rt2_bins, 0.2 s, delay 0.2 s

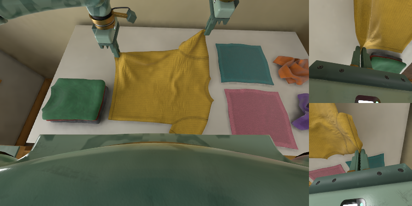R 577 -209 969, 10 -1 -99, 99 -4 10, 3. L 506 155 925, -1 0 -100, -100 5 1, 5. Base. Head 0 69. Camera 145 0 1291, 36 0 -93, 0 -100 0

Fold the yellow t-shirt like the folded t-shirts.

0 142 127 108 128 124 128 255 140 127 113 128 128 128 255 128 128 128 128 128
